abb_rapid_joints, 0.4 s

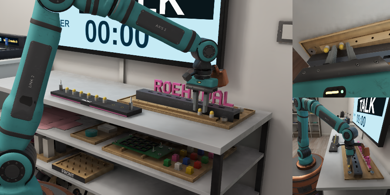R joints 10 11 103 0 65 -39, 732 -120 44, 0 0 -100, -48 88 0, 29. Base. Camera 14 -1197 416, 40 88 -25, 91 -41 3
MoveAbsJ [10.2,11.2,103.0,0.3,65.5,-39.1], vmax, fine, tool0;
g_MoveTo 29.5;
Set_base [0.0,0.0,0.0];

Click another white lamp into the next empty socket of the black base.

MoveAbsJ [10.2,11.5,103.8,0.3,64.4,-39.0], vmax, fine, tool0;
Set_base [-0.1,0.1,0.0];
